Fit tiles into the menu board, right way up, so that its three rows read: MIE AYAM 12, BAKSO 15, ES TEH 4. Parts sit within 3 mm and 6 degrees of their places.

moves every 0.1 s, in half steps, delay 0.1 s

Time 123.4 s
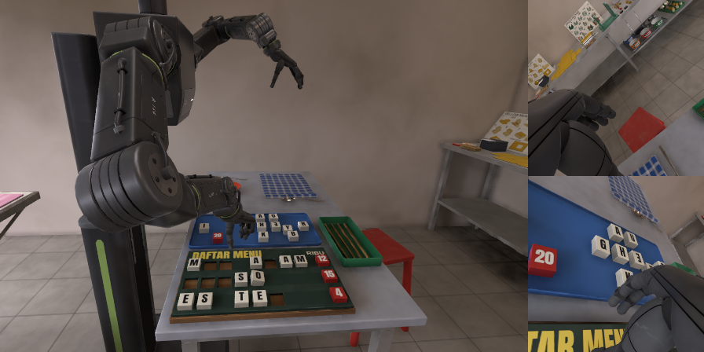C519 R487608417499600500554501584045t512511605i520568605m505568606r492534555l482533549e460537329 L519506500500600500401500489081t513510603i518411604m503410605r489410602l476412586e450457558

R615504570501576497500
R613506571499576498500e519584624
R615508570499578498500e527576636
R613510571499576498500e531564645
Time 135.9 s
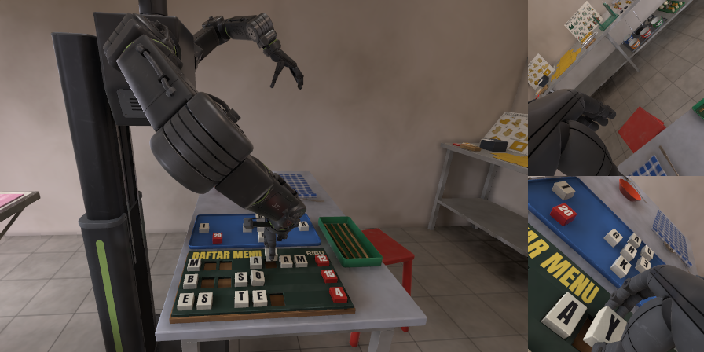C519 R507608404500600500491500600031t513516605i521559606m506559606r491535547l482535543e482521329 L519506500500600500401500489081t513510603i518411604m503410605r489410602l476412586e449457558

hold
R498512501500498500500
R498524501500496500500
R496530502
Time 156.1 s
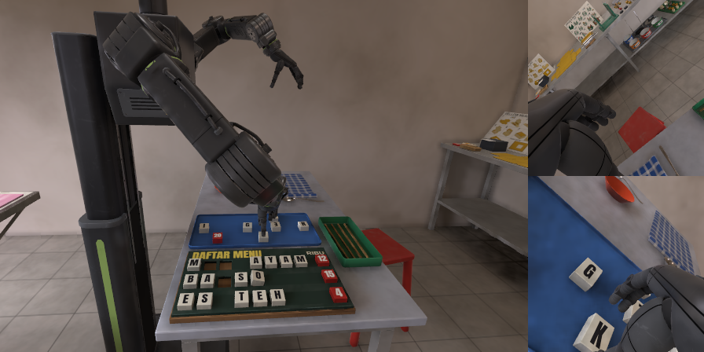C519 R502612441500600500495500600052t512507605i520571606m505571606r492534555l482533550e492537352 L519506500500600500401500489081t513510603i518411604m503410605r489410602l476412586e449457558

hold
R499514498501498502500t500502500i500498500m500497500
R501526497501494502500t500504500i500496500m500495500
R501534497i500495500m500495500
R499530498t500504500i500495500m500494500
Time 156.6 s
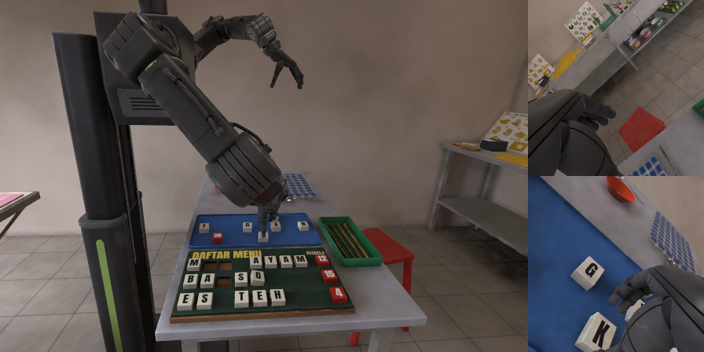C519 R502614441500600500494500600048t512509605i520569606m505569606r492534555l482533550e492537353 L519506500500600500401500489081t513510603i518411604m503410605r489410602l476412586e450457558

R497520499t500504500i500495500m500494500
Rt500504500i500495500m500494500
Rt500504500i500494500m500494500
R499494498t500504500i500494500m500494500
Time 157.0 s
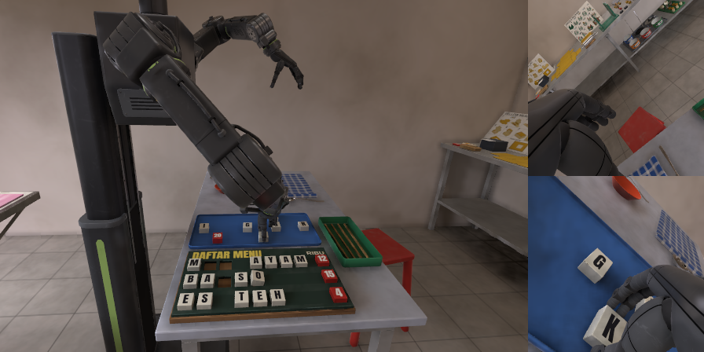C519 R502618441499600500492500600036t513513605i520563606m505562606r492534555l482533550e493538354 L519506500500600500401500489081t513510603i518411604m503410605r489410602l476412586e450457558

R499472498t500500499i500494500m500499499
R497450495t500505499i500498499m500497498
R488448475t501512498i499497499m500495498r500500498l500500499e501470462
R474460448t502518497i499495498m500493498l501500498
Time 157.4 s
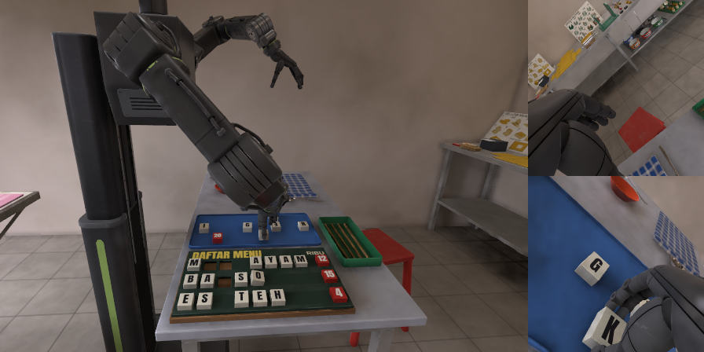C519 R503614440499600500493500600034t512513604i520559606m505559605r492534555l482533550e493537353 L519506500500600500401500489081t513510603i518411604m503410605r489410602l476412586e449457558

R461472417i499493499r500500498
R451478392i499492498m500491497r500500498l501500498
R445484380500498500500t501516497r500500498l500500498
R443488374r500500498l500500498
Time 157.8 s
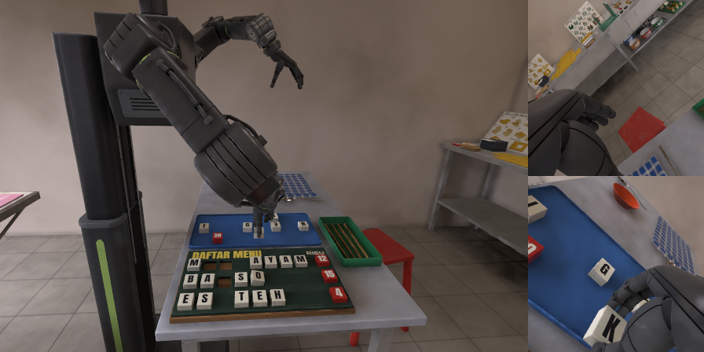C519 R498609429500600500493500600031t513515604i520559605m505559605r492534553l483533548e489531341 L519506500500600500401500489081t513510603i518411604m503410605r489410602l476412586e449457558

R443492374
R442494373r500500498l500500498
R443498374
R445502375
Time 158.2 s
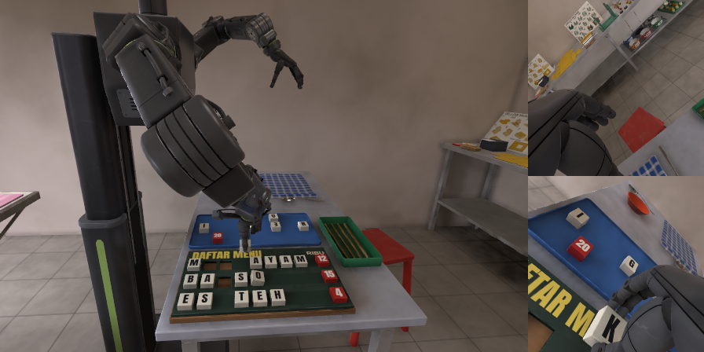C519 R489607408500600501492499600031t513515604i520559605m506558605r492534550l482533545e478521326 L519506500500600500401500489081t513510603i518411604m503410605r489410602l476412586e449457558

R450506389501498502500m499492498r500501498l500501499
R459508407
R474508439
R487504469
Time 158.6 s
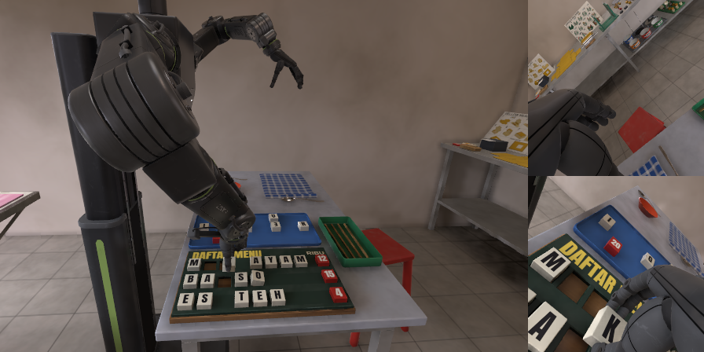C519 R481608389500600501491499600031t513515604i520559605m505558606r492535548l482534544e468511318 L519506500500600500401500489081t513510603i518411604m503410605r489410602l476412586e449457558

R495502489r500501499l500501499
hold
hold
hold
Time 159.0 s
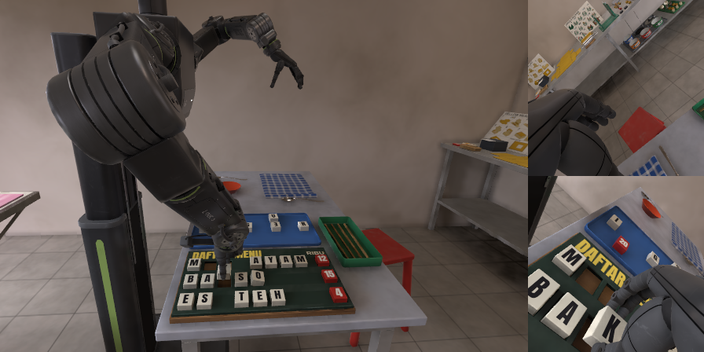C519 R479608385499600501491499600031t513515604i520559605m505558606r492536547l482535543e465509317 L519506500500600500401500489081t513510603i518411604m503410605r489410602l476412586e450457558

R498512501498496501500
R499522503498492501500
R499530503
R497528504
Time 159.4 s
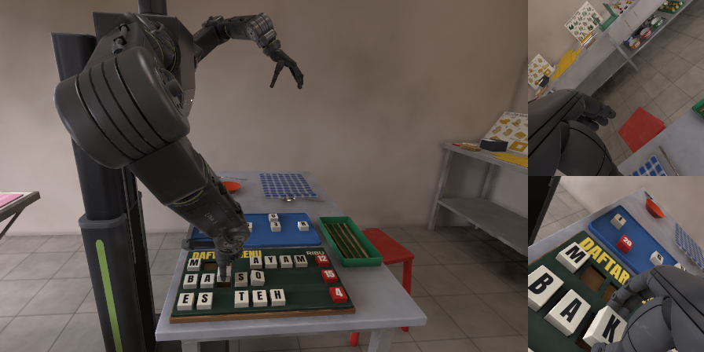C519 R479611385499600500488500599031t513515604i520559605m505558606r492536547l482535543e466511317 L519506500500600500401500489081t513510603i518411604m503410605r489410602l476412586e450457558

R498522501t500516496
R498516501
hold
hold
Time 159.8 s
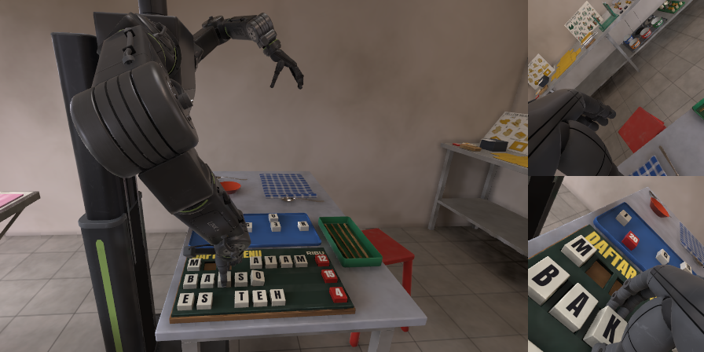C519 R479615385499600500487500599031t512515604i520559605m505558606r492536547l482535543e468514319 L519506500500600500401500489081t513510603i518411604m503410605r489410602l476412586e450457558

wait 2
Rt500508499i500496499m500496499
Rt500500501i500499500m500499500
Rt500499500i500501500m500501500
R498496501t500499500i500502500m500502500
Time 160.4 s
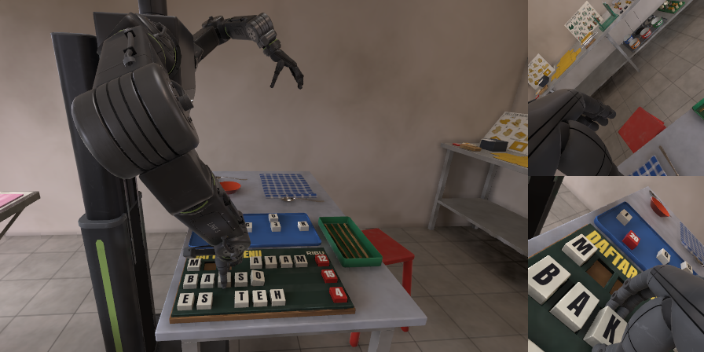C519 R479615385499600500487500599033t512514604i520559605m505559606r492536547l482535543e468514319 L519506500500600500401500489081t513510603i518411604m503410605r489410602l476412586e450457558

R498480501t500499500i500503500m500503500
R499466503499502498500t500498500i500503500m500503500
R509464522499514498500t500496500i500507500m500508500r500500501l500499503
R520474546500528500500t500498500m500507499r500498505
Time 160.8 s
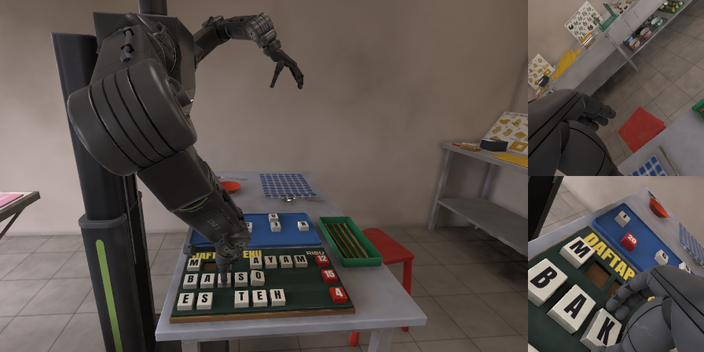C519 R479612385499600500488500599038t512512605i520562605m505562606r492536547l482535543e468512318 L519506500500600500401500489081t513510603i518411604m503410605r489410602l476412586e450457558

R532482574500544500500m500504499l501499505
R541488591502556499500t501501500r500499502
R548490606502566499500r500500502l500500502
R554492614501572497500l500500501
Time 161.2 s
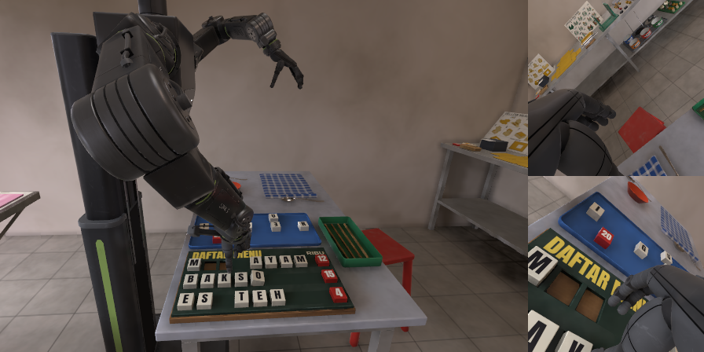C519 R483609395499600499507501600046t512510605i520568605m505568605r492534552l482534548e468516319 L519506500500600500401500489081t513510603i518411604m503410605r489410602l476412586e450457558

R557494617501578497500l500500501
R562496617500580496500r500500502l500499502
R560498618501582497500l500500501
R558498618501580497500r500500502l500500501
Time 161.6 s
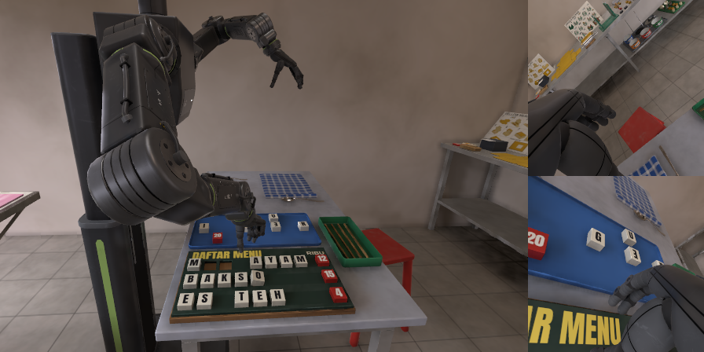C519 R492608414499600500546501589045t513511604i520568605m505568605r492534554l482533549e464534328 L519506500500600500401500489081t513510603i518411604m503410605r489410602l476412586e450457558

R557502619501580497500
R557504619499578498500
R555508620499578498500
R554510618499576498500
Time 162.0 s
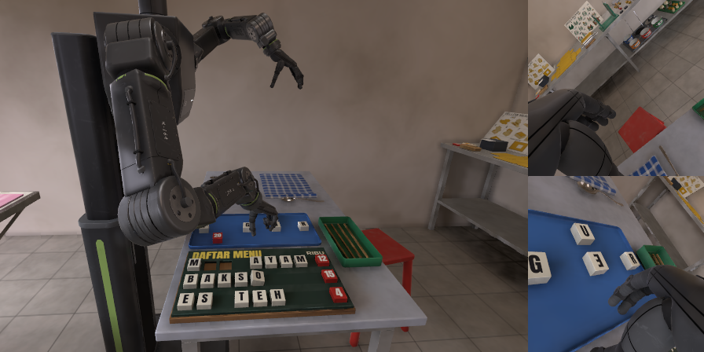C519 R502609434500600501580500559045t513511604i520568605m505568605r492534555l482533550e460555348 L519506500500600500401500489081t513510603i518411604m503410605r489410602l476412586e450457558

R548512610499570498500
R541514598499562498500e501532656
R527510569500544500500e504514612
R514506538
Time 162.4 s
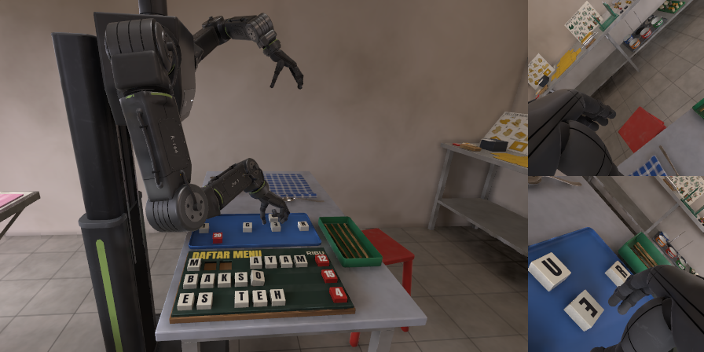C519 R511611452500600500597500522045t513511605i520568605m505568605r492534555l482533550e458565376 L519506500500600500401500489081t513510603i518411604m503410605r489410602l476412586e450457558

hold
hold
hold
hold
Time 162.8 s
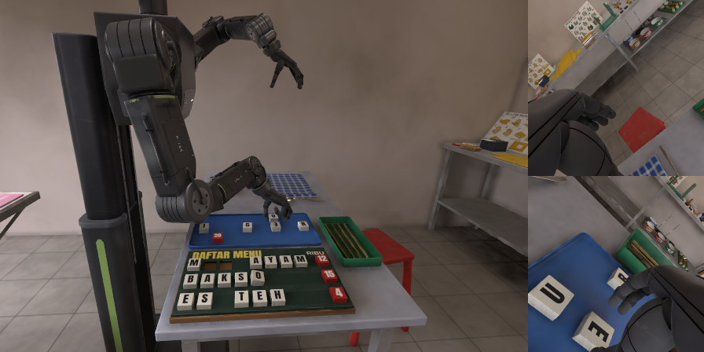C519 R513612457500600500599500512045t513511605i520568605m505568605r492534555l482533550e458566384 L519506500500600500401500489081t513510603i518411604m503410605r489410602l476412586e450457558

hold
hold
R499500498
hold
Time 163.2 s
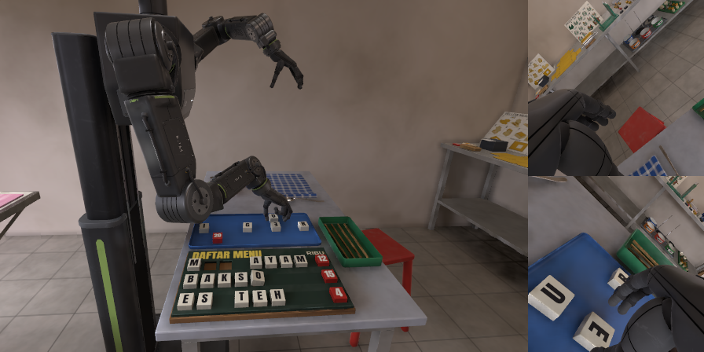C519 R513612457500600500599500512045t513511605i520568605m505568605r492534555l482533550e459566384 L519506500500600500401500489081t513510603i518411604m503410605r489410602l476412586e450457558

hold
R499500498
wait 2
R499514498t500501500i500499500m500499500
R502528499t500505500i500495500m500495500
R501534497
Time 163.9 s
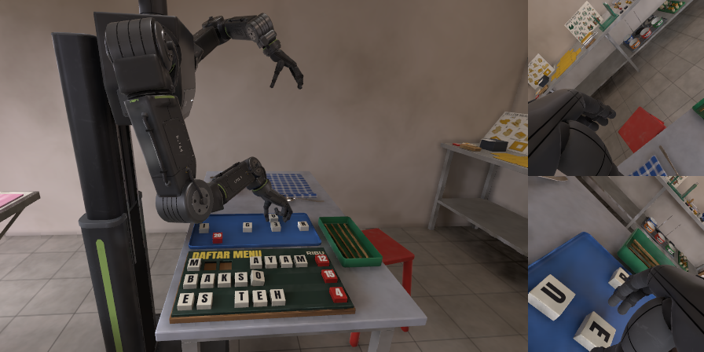C519 R513613457500600500599500512044t513511605i520567605m505567605r492534555l482533550e459566384 L519506500500600500401500489081t513510603i518411604m503410605r489410602l476412586e450457558

R499530498499500498500t500505500i500495500m501495500
R499520498t500504500i500495500m501495500
Rt500504500i500495500m500495500
Rt500504500i500495500m500495500
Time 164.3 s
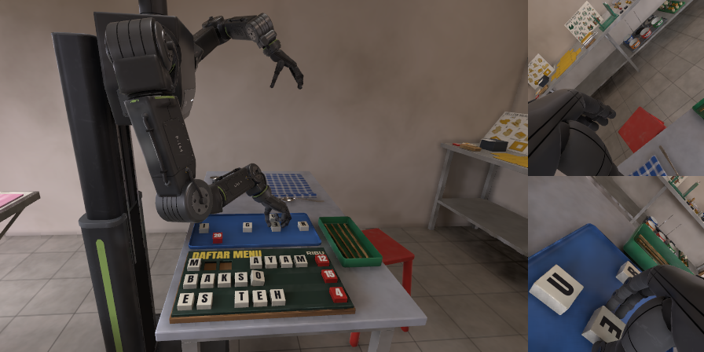C519 R514618457501600500599499512031t513517605i520561605m506561605r492534555l482533550e458566385 L519506500500600500401500489081t513510603i518411604m503410605r489410602l476412586e450457558

R499494498t500504500i500495500m500495500
R497472499t500502500i500499500m500499500
R496452496500498500500t500508498i499497499m500498499r500500499l500500499
R491450487500484500500t501515496i499495498m499495497r500500497l501500498
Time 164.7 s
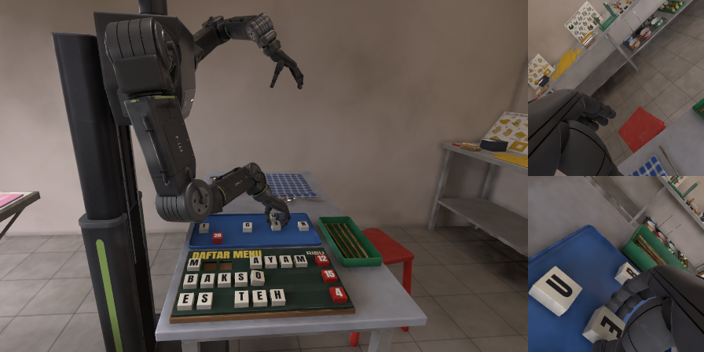C519 R514616457501600500599499512028t513518605i520558606m506558606r492534555l482533550e458566385 L519506500500600500401500489081t513510603i518411604m503410605r489410602l476412586e450457558

R483464475500466500500t501516496i499493498m499494497e515492439
R475478463500444500500i499492498m500492497r500500498l501500498e524482408
R469486451500426500500m500492498r500500498l500500498
R465488443500416500500r500500498l500500498
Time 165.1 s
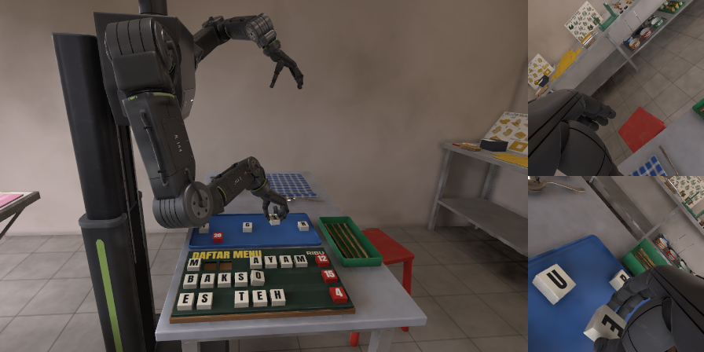C519 R511610453501600500595499532025t513520604i520558605m505558605r492534552l483533548e460565377 L519506500500600500401500489081t513510603i518411604m503410605r489410602l476412586e450457558

R462490441501412502500r500500498l500500498
R463492443501412502500
R463492443501412502500r500500498l500500498
R463492443501412502500
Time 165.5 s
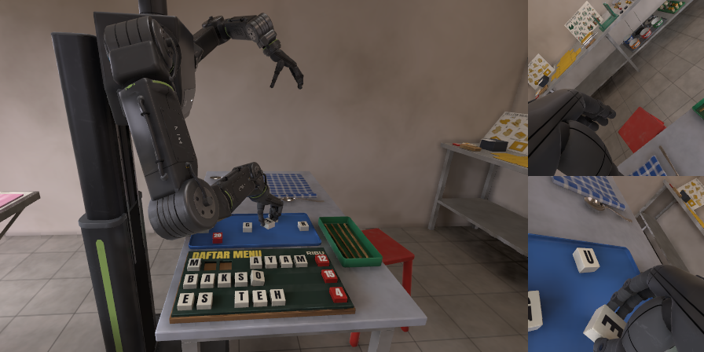C519 R505609444501600500568500574025t513520604i520558605m505558605r492534550l482533546e466557357 L519506500500600500401500489081t513510603i518411604m503410605r489410602l476412586e450457558

R462492441501410502500
R464494440501410502500r499501499l500501499
R464494440500412500500
R465496442500412500500
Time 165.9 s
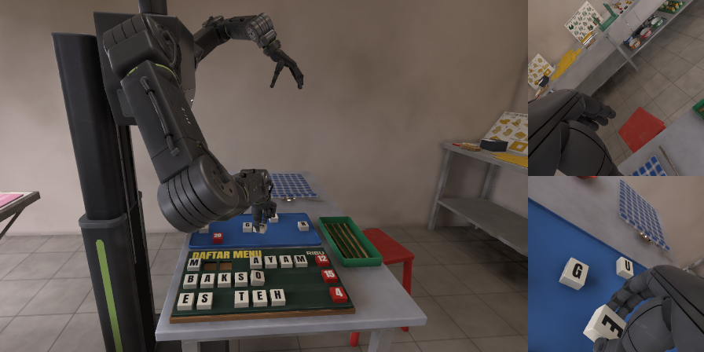C519 R499608435501600500523500597025t513520604i520558605m505557605r492534548l482534544e476544344 L519506500500600500401500489081t513510603i518411604m503410605r489410602l476412586e450457558

R465496442501412502500r500501499l500501499
R465496443499412503500
R465496443499412503500
R465498443499410503500
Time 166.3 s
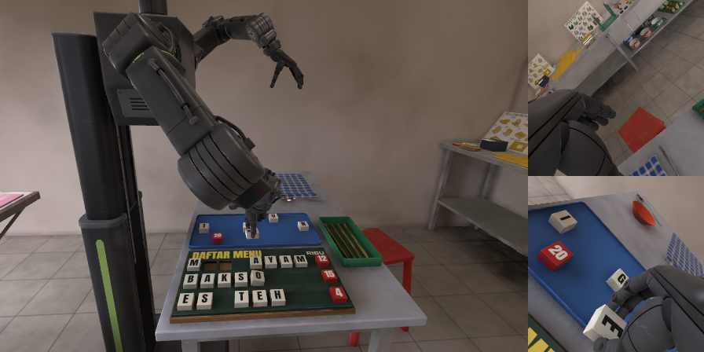C519 R493607425501600500473500596025t513520604i520558605m505557605r492535548l482535543e486532339 L519506500500600500401500489081t513510603i518411604m503410605r489410602l476412586e450457558

R464498444501410502500
R463498443501410502500e524480508
R463500443500410500500
R463500443498410501500
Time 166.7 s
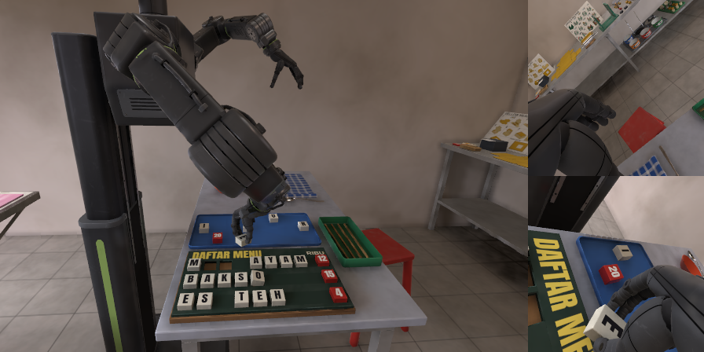C519 R487607416501600501430500571025t513520604i520558605m505557605r492535547l482535543e490527339 L519506500500600500401500489081t513510603i518411604m503410605r489410602l476412586e449457558

R462502445498410501500
R464502444498410501500
R464504444498412501500
R468506449498420501500
